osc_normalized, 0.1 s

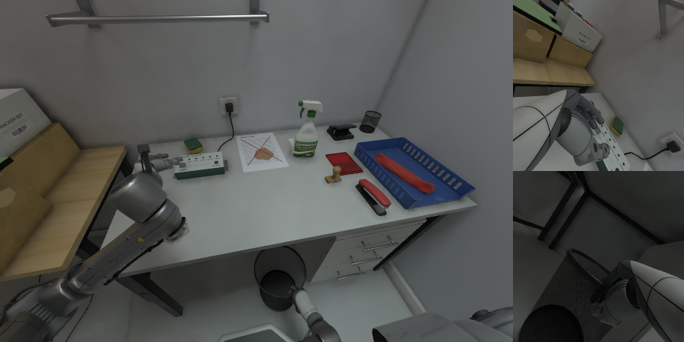R 334 -227 277, 42 8 -90, 89 16 43, 0, tips 17 43 133, 25 58 135, 6 57 136, -12 64 131. L 627 154 927, 78 -51 -37, -46 -86 21, 34, tips 14 -25 134, 25 -75 135, 6 -76 135, -11 -77 131. Base. Head -11 43. Camera 134 -16 1297, 72 -15 -68, -20 -98 0

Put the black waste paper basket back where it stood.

[-0.066, -0.016, 0.006, 0.001, -0.004, -0.009, 1.00, 0.000, 0.000, 0.000, 0.000, 0.000, 0.000, 0.000, 0.000, 0.000, 0.000, 0.000, 0.000, 0.000, 0.000, 0.000, 0.000, 0.000, 0.000, 0.34, 0.000, 0.000, 0.000, 0.000, 0.000, 0.000, 0.000, 0.000, 0.000, 0.000, 0.000, 0.000, 0.000, 0.000, 0.000, 0.000, 0.000]
